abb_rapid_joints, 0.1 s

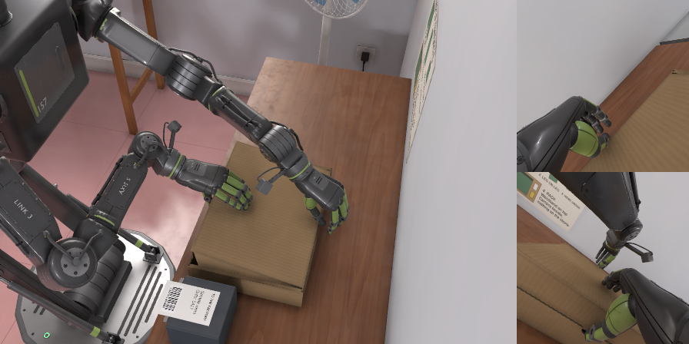R joints 43 20 -79 112 -15 -89 79, 472 -2 88, 42 1 -91, 91 1 42, 84, tips 15 -2 125, 21 97 125, 4 97 125, -13 98 122, -27 96 106. L joints 59 0 -53 44 23 -46 27, 700 1 66, 17 -4 -98, -95 26 -18, 6, tips 12 -38 122, 25 -60 126, 3 -58 126, -13 -58 122, -28 -60 109. Torso joints 411. Base. Camera 734 -756 1041, -17 66 -73, 97 25 0
T_ROB_R: MoveAbsJ [43.1,19.5,-78.9,112.2,-14.5,-89.1,79.3], vmax, fine, tool0;
T_ROB_R: g_MoveTo 84.2;
T_ROB_R: Set_thumb [14.5,-2.0,125.2];
T_ROB_R: Set_index [21.4,97.3,125.5];
T_ROB_R: Set_middle [4.4,97.0,125.4];
T_ROB_R: Set_ring [-12.9,97.7,121.9];
T_ROB_R: Set_little [-27.0,96.2,106.4];
T_ROB_L: MoveAbsJ [59.1,-0.1,-52.9,44.4,23.3,-46.0,26.8], vmax, fine, tool0;
T_ROB_L: g_MoveTo 6.0;
T_ROB_L: Set_thumb [12.0,-37.9,122.4];
T_ROB_L: Set_index [25.5,-60.1,126.4];
T_ROB_L: Set_middle [3.4,-57.7,125.5];
T_ROB_L: Set_ring [-12.7,-57.9,121.7];
T_ROB_L: Set_little [-27.6,-60.1,109.2];
Set_torso [411.0];
Set_base [0.0,0.0,0.0];

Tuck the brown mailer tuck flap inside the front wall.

T_ROB_R: MoveAbsJ [43.0,19.4,-78.8,112.4,-14.0,-89.5,79.0], vmax, fine, tool0;
T_ROB_R: g_MoveTo 87.9;
T_ROB_R: Set_thumb [15.0,-4.4,125.3];
T_ROB_R: Set_index [21.3,98.0,125.5];
T_ROB_R: Set_middle [4.4,98.2,125.3];
T_ROB_R: Set_ring [-12.8,98.6,121.8];
T_ROB_R: Set_little [-27.6,99.0,105.3];
T_ROB_L: MoveAbsJ [59.3,0.0,-52.8,44.7,23.4,-46.6,26.7], vmax, fine, tool0;
T_ROB_L: g_MoveTo 20.7;
T_ROB_L: Set_thumb [15.6,-23.8,126.0];
T_ROB_L: Set_index [24.6,-60.2,126.0];
T_ROB_L: Set_middle [3.7,-58.3,125.6];
T_ROB_L: Set_ring [-12.6,-59.0,121.7];
T_ROB_L: Set_little [-27.5,-61.6,109.2];
Set_base [-0.3,0.1,0.0];
